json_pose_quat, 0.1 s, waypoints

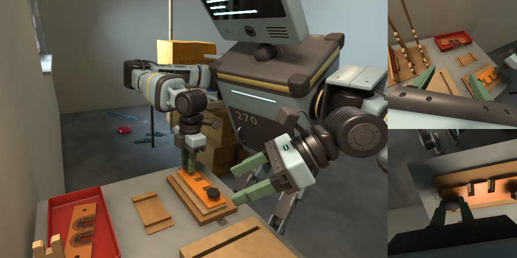R 389 -57 64, 1 -1 -100, 17 99 -1, 30. L 492 209 195, 53 -61 -59, -76 -64 -1, 80. Base. Camera 800 417 453, -62 -68 -38, -75 66 4
{"right": {"position": [0.389, -0.057, 0.064], "rotation": [0.004, 0.085, 0.996, -0.005], "gripper": 0.030}, "left": {"position": [0.492, 0.209, 0.195], "rotation": [0.184, 0.808, -0.379, 0.411], "gripper": 0.080}, "base": [0.000, 0.000, 0.000]}

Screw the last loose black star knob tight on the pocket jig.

{"right": {"position": [0.388, -0.056, 0.064], "rotation": [0.008, 0.325, 0.946, 0.001], "gripper": 0.020}, "left": {"position": [0.493, 0.208, 0.194], "rotation": [0.182, 0.809, -0.381, 0.410]}, "base": [0.000, 0.000, 0.001]}
